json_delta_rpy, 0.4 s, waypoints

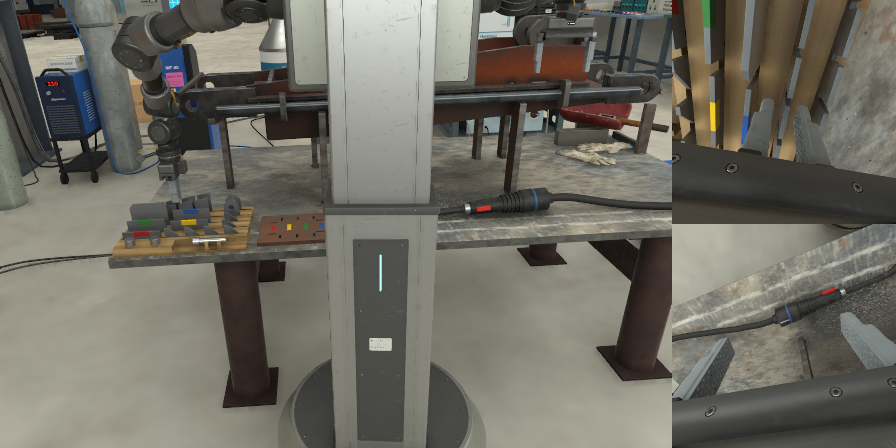R 356 -461 463, 0 0 -100, 0 100 0, 110. L 387 624 101, 0 0 -100, 99 11 0, 22. Base. Camera -1046 3 678, 90 8 -42, 8 -100 -4

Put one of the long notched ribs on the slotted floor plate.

{"right": {"position": {"x": -0.3, "y": -0.3, "z": -0.1}}, "left": {"position": {"x": 3.9, "y": 4.0, "z": -41.6}, "rotation": {"roll": 0.4, "pitch": 0.1, "yaw": 1.2}}}
